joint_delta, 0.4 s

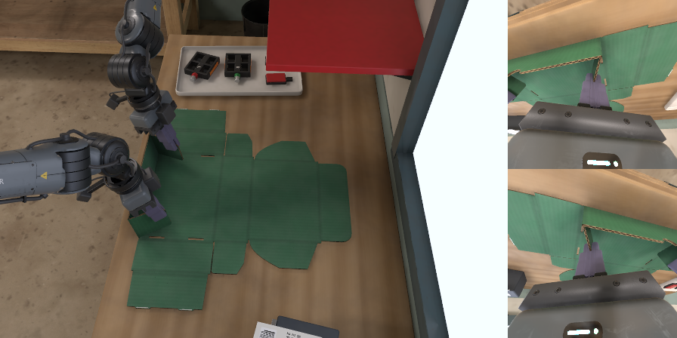R joints -2 39 -61 98 -5 -49 41, 272 -154 65, 29 12 -95, -51 86 -5, 2. L joints 24 25 -98 92 -7 -64 86, 249 37 65, 31 -3 -95, 29 96 6, 2. Torso joints 743. Base. Camera 568 -713 937, -11 63 -77, 99 17 0

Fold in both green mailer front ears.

R433477582502566470647523 L437518560507594457619523 B500500500
